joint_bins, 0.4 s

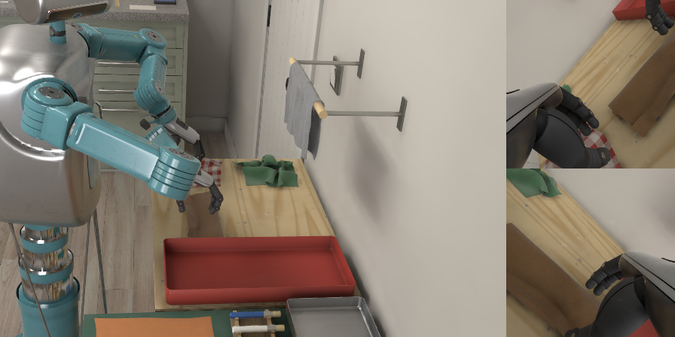R joints 83 31 -106 128 30 -88 104, 403 -82 70, 0 0 -100, 100 2 0, 62, tips 15 8 124, 21 85 125, 4 85 125. L joints 79 47 -101 138 27 -82 91, 382 133 87, 0 0 -100, -99 15 0, 29, tips 15 -25 124, 21 -69 125, 4 -69 125. Torso joints 321. Base. Camera 262 -1662 1019, 15 87 -46, 99 -14 8

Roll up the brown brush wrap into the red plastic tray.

128 124 131 124 130 127 128 164 128 128 128 128 128 128 128 128 128 130 137 129 129 131 136 120 78 128 128 128 128 128 128 128 128 128 128 128 128 128
